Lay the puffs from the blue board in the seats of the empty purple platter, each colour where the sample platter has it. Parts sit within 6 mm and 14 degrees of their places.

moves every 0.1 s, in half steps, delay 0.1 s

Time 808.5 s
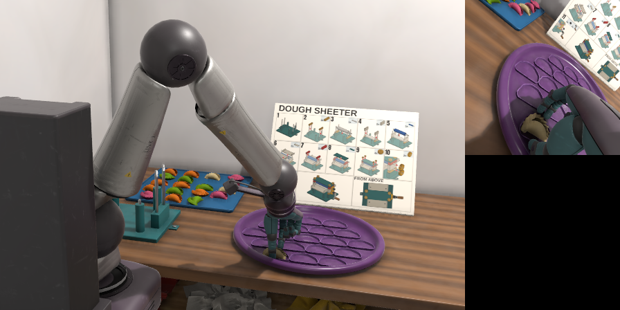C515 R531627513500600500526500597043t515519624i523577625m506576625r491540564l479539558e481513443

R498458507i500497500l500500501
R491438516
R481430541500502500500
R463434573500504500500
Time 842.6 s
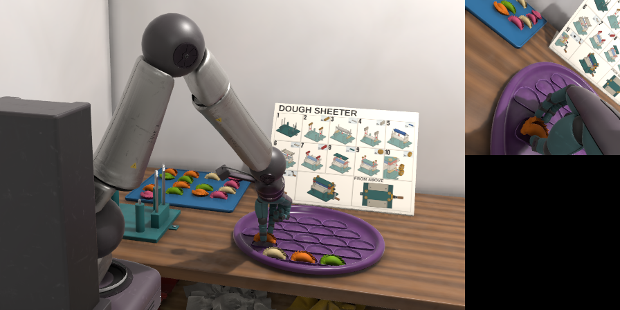C515 R526625528500600500525500597026t514525625i524566625m506566625r490541561l479540555e480511455

hold
hold
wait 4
R498500501
hold
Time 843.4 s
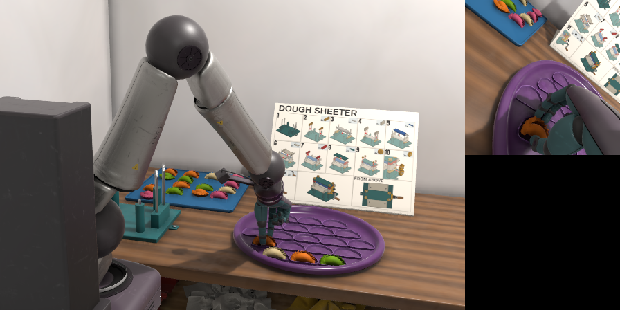C515 R526626528500600500525500597026t514525625i524566625m506566625r490541561l479540555e481512455

hold
hold
Rt501503500i500498500
Rt500501500i500499500
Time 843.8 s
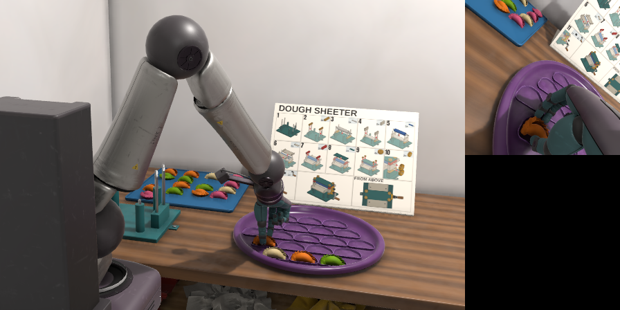C515 R526626529500600500525500597026t514525625i524566625m506566625r490541561l479540555e481512455

Rt500499500i500501500m500501500
Rt500497500i500503500m500504500
R499502498t500494500i500505500m500506500
Rt501492500i500507500m500506500r500500502l500500502
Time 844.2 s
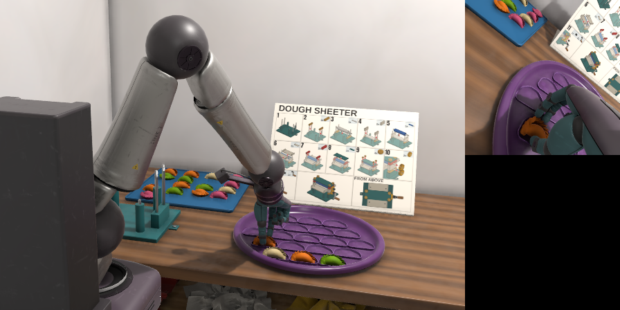C515 R526626529500600500525500597030t514524625i524569626m506569625r490541561l479540555e481512455

Rt501496500
Ri500502500l500500503
Ri500502500r500500502
Rt500501500
R500496500r500500502l500500501
R500484500i500502500m500501500
